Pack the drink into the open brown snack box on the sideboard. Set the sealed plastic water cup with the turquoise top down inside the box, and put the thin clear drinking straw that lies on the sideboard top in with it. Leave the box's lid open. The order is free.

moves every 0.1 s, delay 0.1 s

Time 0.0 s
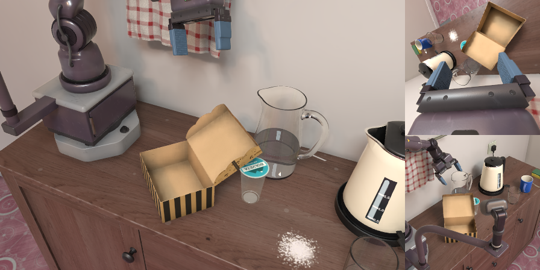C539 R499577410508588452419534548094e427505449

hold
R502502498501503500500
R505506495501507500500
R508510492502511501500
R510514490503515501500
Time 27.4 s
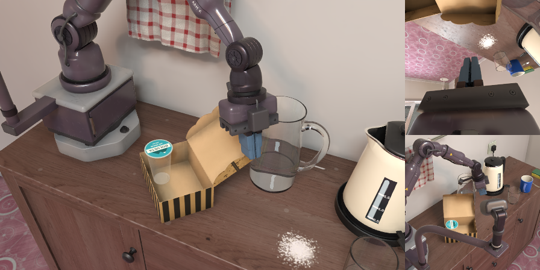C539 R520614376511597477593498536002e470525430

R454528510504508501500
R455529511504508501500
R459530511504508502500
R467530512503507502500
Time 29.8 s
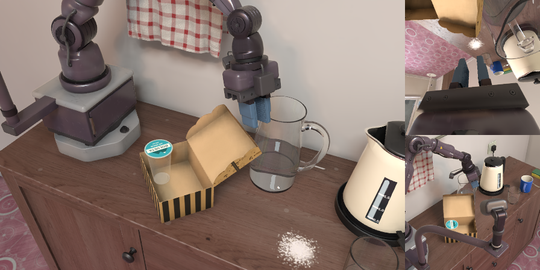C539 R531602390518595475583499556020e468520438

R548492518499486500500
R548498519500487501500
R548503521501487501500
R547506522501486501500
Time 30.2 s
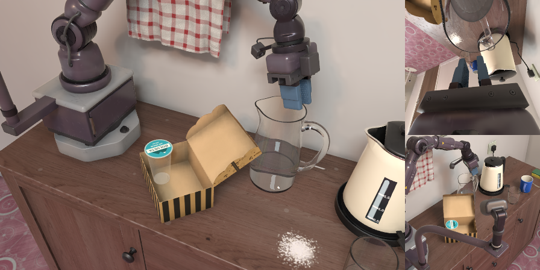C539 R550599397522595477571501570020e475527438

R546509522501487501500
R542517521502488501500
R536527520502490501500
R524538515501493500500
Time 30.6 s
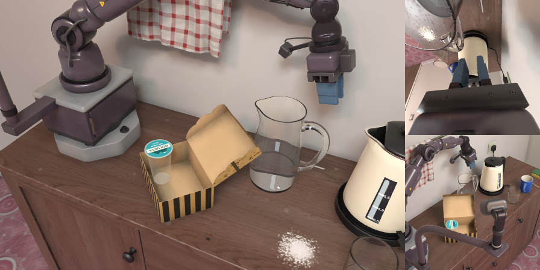C539 R571605408523596485555500584020e490548436

R512547512
R505550508
R501550507
R499548505
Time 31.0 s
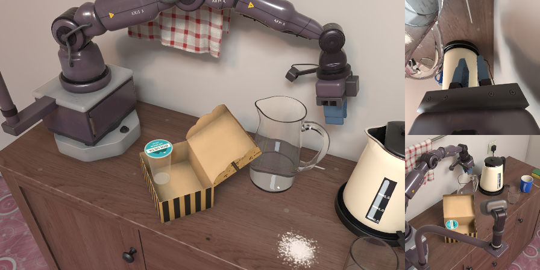C539 R576623412524596486551500586020e494556437

R499545504
R498542502
R498538501
R498530500
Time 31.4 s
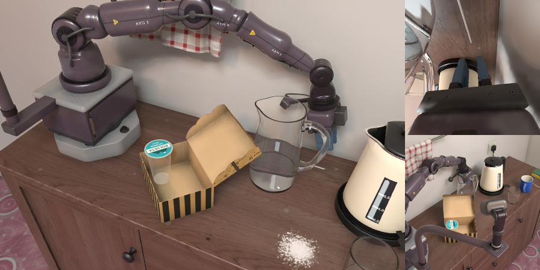C539 R575645414524596486551500586020e497569437

R498521500
R499510500
hold
R500500500
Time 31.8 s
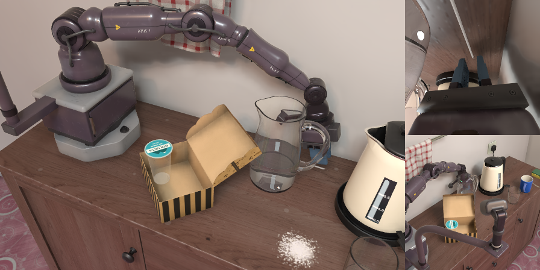C539 R575652414524596486551500586020e498572437

hold
R500501501500499500500
R499507501501498502500
R498514501501497503500
R498515501501498502500
R499512501
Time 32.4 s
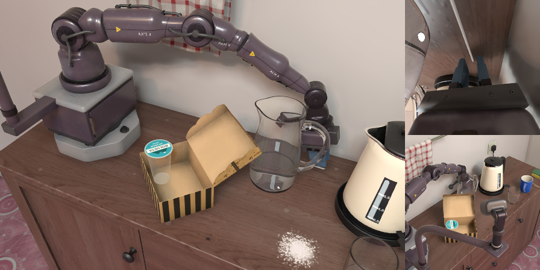C539 R575656415522597488549500587020e498576437

R500507500
R500502499500500500500
R500501499500500500486
hold
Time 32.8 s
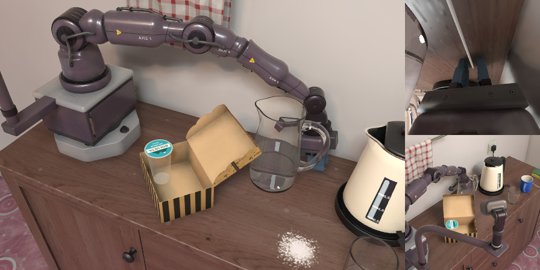C539 R574659415521597488548500588020e498578436

hold
hold
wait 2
R500493500
R500484500
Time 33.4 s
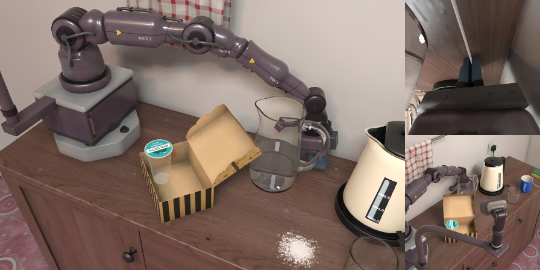C539 R574658415521597488548500588003e498578436

R501474500500499500500
R502468500
R503462499
R502461499
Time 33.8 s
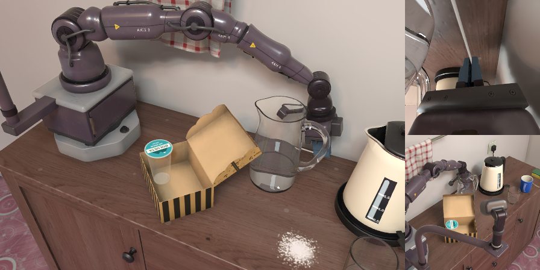C539 R575646415521597489547500588003e498571436

R502468499
R501478499
R501489499
hold
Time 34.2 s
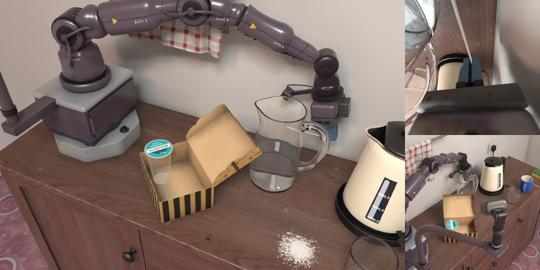C539 R576634414521597489547500588003e496563437

R500500500
hold
R500498500
R501488499499501499500
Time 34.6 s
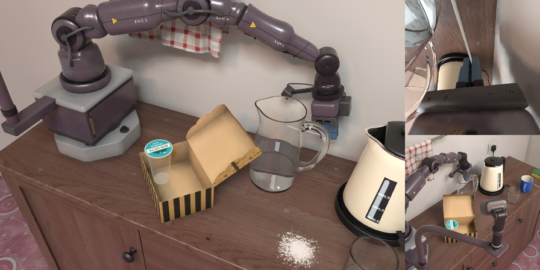C539 R576634414521597489547500588003e496563437

R501476498499502499500
R502464496499503499500
R501457493499505498500
R499453487499506497500
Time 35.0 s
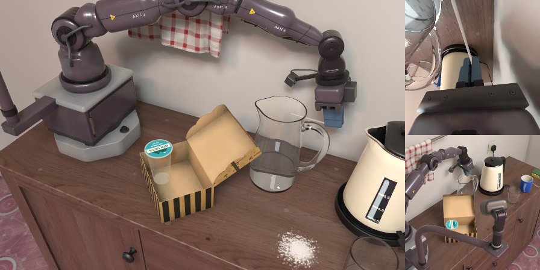C539 R576619412523596486552500586003e494556437

R497453481498507497500
R493456473498509498500
R487462467498511498500
R480473461499513498500
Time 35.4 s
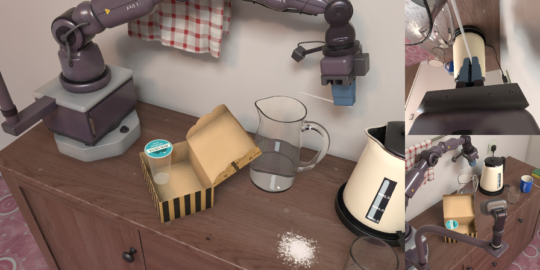C539 R574601403524595481561500579003e491550435

R473485457499513499500
R469495457499513500500
R466501459500514500500
R462507464501514500500
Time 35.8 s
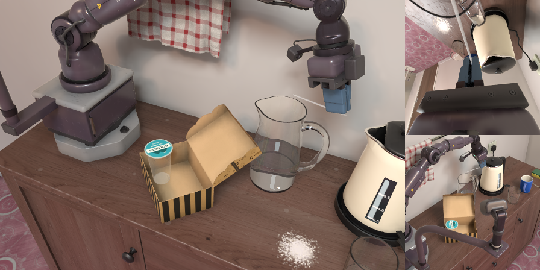C539 R560596382521595475578500563003e484540429

R457511471501513501500
R454516482502513501500e485479503
R453521493503511501500
R453524502503510501500
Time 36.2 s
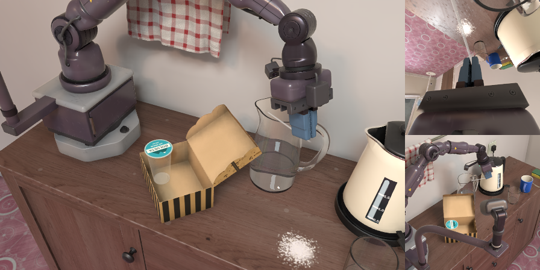C539 R541603373515595474588499547003e477531429

R452526507503509501500
R453527509503508502500
R453527509504508502500
R453527509504509501500
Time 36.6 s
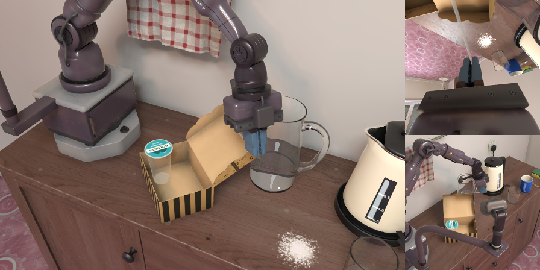C539 R520614376510597477594498535003e470524430

R453526509503509501500
R454527509503508502500
R456528510504508502500
R461530511504508501500
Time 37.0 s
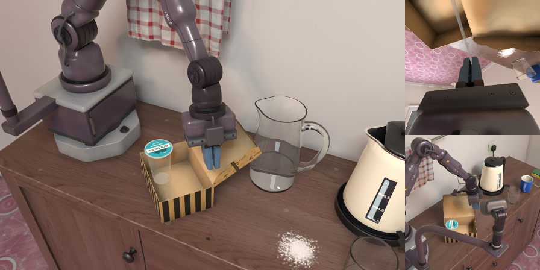C539 R502625380506598480597499524003e467522429

R467531512503507501500
R477525510502505501500
R487517507502504501500
R494509503
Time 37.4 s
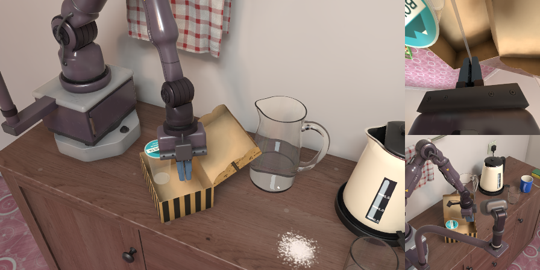C539 R489637384503599484599499514003e467524424

R498503501
hold
hold
R500511500
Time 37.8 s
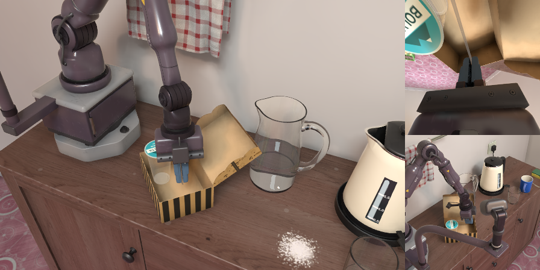C539 R488638384503599484599499514003e467525424

R499523500
R498527500
R499525499
R499522499
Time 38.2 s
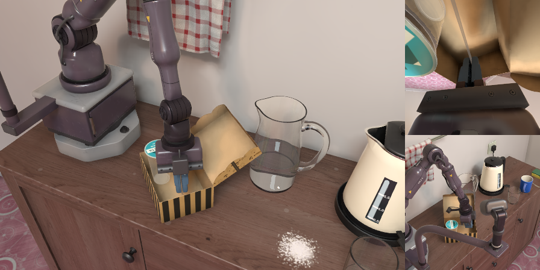C539 R488647384503599485599499514003e471530419

R499520500
R500518500
R500515500
R500508500
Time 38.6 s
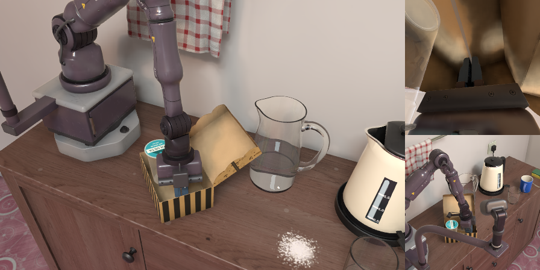C539 R488656384503599484599499514003e474537415

hold
hold
hold
R499500500500500500510
R499499500500499500511
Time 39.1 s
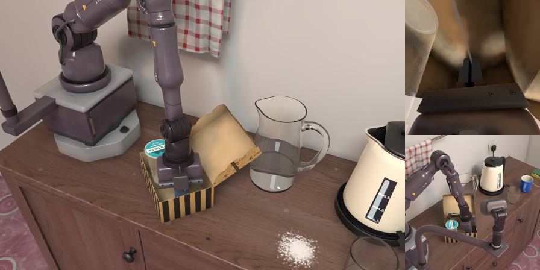C539 R487657384503599484599499514003e475538413

R500489500
R500478500
R500466500
R500457500500500500515
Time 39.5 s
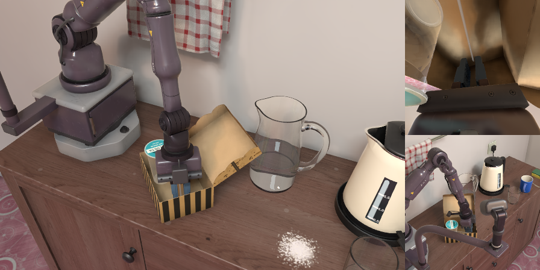C539 R487648384503599484599499515014e471531418

R502452498499499500500
R504451495497497500516
R505454494496496500500
R506459494495496500506
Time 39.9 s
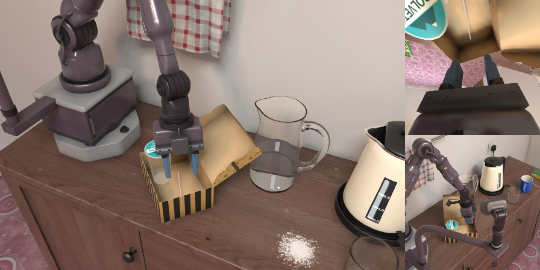C539 R489627383504598481598499518045e462519429

R505469494496497500500
R503480496497498500500
R502490498
hold
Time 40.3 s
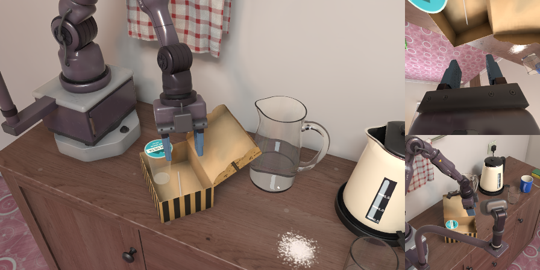C539 R490618381505597477598500522052e458515434

hold
hold
hold
hold
